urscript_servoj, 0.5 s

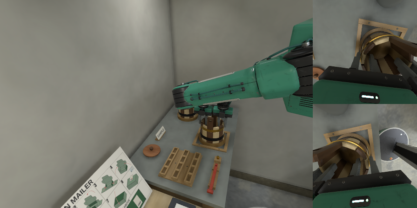R joints 55 29 -92 105 -124 81 -30, 454 -75 127, -1 -1 -100, -94 -33 1, 27. L joints 69 9 -103 76 -108 70 3, 567 -31 126, 1 1 -100, -94 -34 -1, 27. Torso joints 916. Base. Camera 26 809 770, 69 -58 -44, -68 -72 -11
servoj([0.9661, 0.5050, -1.6035, 1.8248, -2.1721, 1.4119, -0.5296]) # right
rq_move(192) # right
servoj([1.2056, 0.1557, -1.8032, 1.3342, -1.8923, 1.2236, 0.0604]) # left
rq_move(191) # left
set_torso([0.916])
set_base([0.000, 0.000, 0.0000])

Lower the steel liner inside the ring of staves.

servoj([0.9601, 0.5115, -1.6075, 1.8375, -2.1888, 1.4062, -0.5195]) # right
rq_move(195) # right
servoj([1.2017, 0.1523, -1.7999, 1.3170, -1.8828, 1.2202, 0.0414]) # left
rq_move(194) # left
set_base([0.000, 0.000, 0.0004])
